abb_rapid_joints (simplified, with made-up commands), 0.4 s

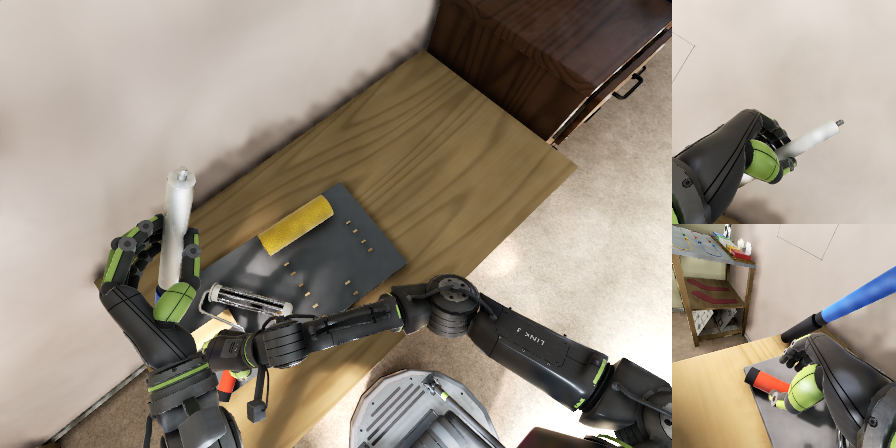R joints 71 -8 -73 63 55 -50 36, 533 237 886, -7 32 -94, 79 60 14, 45, tips 15 17 124, 21 76 125, 4 77 126, -13 77 121, -27 79 109. L joints 66 24 -24 105 23 -56 92, 613 109 1298, 61 -79 -9, -74 -53 -41, 18, tips 16 -30 124, 21 -64 125, 4 -63 125, -12 -62 121, -27 -61 110. Torso joints 363. Base. Camera 387 64 1668, 29 -25 -92, -66 -76 0
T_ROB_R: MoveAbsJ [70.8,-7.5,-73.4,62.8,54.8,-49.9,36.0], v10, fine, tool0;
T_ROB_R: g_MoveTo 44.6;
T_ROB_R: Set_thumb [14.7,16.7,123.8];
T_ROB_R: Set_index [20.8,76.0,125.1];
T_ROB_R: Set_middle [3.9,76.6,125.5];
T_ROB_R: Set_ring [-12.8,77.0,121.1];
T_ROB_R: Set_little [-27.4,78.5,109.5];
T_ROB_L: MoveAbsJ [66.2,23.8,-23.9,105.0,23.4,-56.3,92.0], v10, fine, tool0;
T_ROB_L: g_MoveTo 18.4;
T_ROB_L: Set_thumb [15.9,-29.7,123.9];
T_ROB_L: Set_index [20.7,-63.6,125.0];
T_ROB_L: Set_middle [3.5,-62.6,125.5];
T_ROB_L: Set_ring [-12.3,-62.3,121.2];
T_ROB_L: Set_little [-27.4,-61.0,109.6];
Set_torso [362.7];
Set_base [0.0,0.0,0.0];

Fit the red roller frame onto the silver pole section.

T_ROB_R: MoveAbsJ [71.9,-6.9,-77.3,62.4,56.7,-46.7,37.6], v40, fine, tool0;
T_ROB_R: Set_thumb [14.6,16.8,123.8];
T_ROB_R: Set_middle [3.9,77.4,124.7];
T_ROB_R: Set_ring [-12.7,77.1,121.1];
T_ROB_R: Set_little [-27.4,78.7,109.5];
T_ROB_L: MoveAbsJ [65.9,23.8,-24.1,105.0,23.1,-56.7,92.1], v10, fine, tool0;
T_ROB_L: g_MoveTo 3.5;
T_ROB_L: Set_thumb [18.0,-64.6,107.9];
T_ROB_L: Set_index [20.5,-45.4,118.7];
T_ROB_L: Set_middle [4.4,-51.6,121.2];
T_ROB_L: Set_ring [-12.4,-57.8,120.1];
T_ROB_L: Set_little [-27.6,-59.1,109.3];
Set_base [0.0,0.1,0.0];
